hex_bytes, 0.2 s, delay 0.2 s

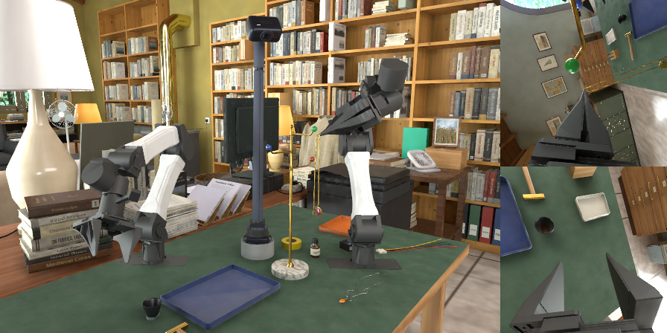R -306 339 808, -4 81 -58, -68 -45 -58, 75. L 160 79 858, -81 28 -52, 45 86 -23, 0. Camera 466, 0 18 98, 100 1 0

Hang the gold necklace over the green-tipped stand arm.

80080080080080080000084A75C7988267A26E8FFF
